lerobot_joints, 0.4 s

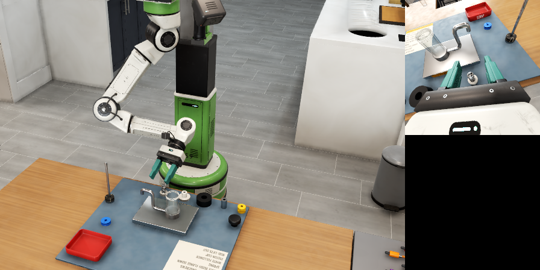R joints 44 49 -141 121 -27 -104 -70, 702 138 87, 85 -14 -50, -16 -99 0, 54. Torso joints 561. Base. Camera 1951 704 1078, -82 -27 -51, -32 95 2
{"j1.pos": 44.0, "j2.pos": 48.5, "j3.pos": -141.4, "j4.pos": 120.7, "j5.pos": -27.4, "j6.pos": -103.9, "j7.pos": -70.2, "grip.pos": 57, "t1.pos": 560.5, "forward.pos": 0.0, "left.pos": 0.0, "turn_left.pos": 0.0}

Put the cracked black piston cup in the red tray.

{"j1.pos": 56.6, "j2.pos": 52.8, "j3.pos": -141.7, "j4.pos": 124.7, "j5.pos": -26.1, "j6.pos": -101.6, "j7.pos": -71.4, "grip.pos": 57, "t1.pos": 560.4, "forward.pos": 0.0, "left.pos": 0.1, "turn_left.pos": 0.0}
